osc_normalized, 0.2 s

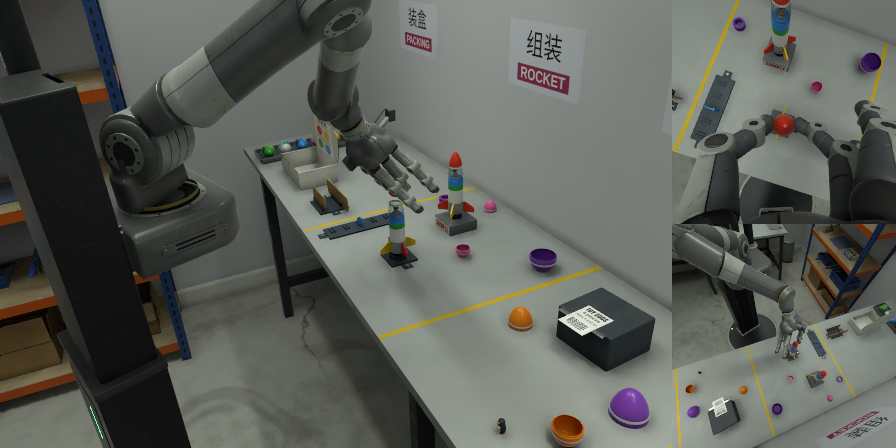R 586 -9 196, 50 -5 -87, -4 -100 3, 24, tips 0 -25 176, 30 100 174, 0 22 178, -30 106 171. Camera -237 -929 742, 51 73 -46, 78 -61 -10

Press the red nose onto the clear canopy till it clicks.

[0.004, 0.011, -0.053, 0.000, 0.000, 0.000, 0.88, 0.000, 0.000, 0.000, 0.000, 0.000, 0.000, 0.000, 0.000, 0.000, 0.000, 0.000, 0.000]
